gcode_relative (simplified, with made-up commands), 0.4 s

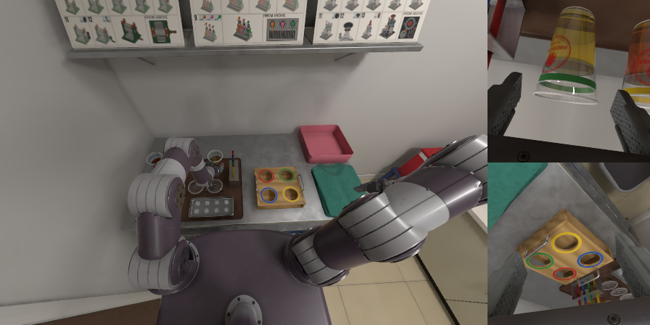R 261 -472 307, 19 31 -93, -85 53 1, 94. L 571 151 146, 79 -6 -61, 8 100 0, 94. Base. Camera 14 -5 928, 59 -2 -81, -4 -100 0

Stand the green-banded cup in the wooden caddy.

T1 G91 G1 X0.4 Y0.0 Z-0.1
T2 G91 G1 X47.6 Y-1.4 Z-43.2
